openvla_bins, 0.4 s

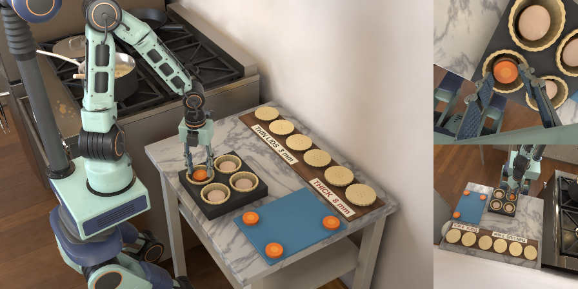R -55 78 1640, 5 79 62, 96 13 -24, 52. Base. Camera 1941, -4 -79 -62

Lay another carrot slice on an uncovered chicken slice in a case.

145 126 116 128 128 128 106 128 128 128
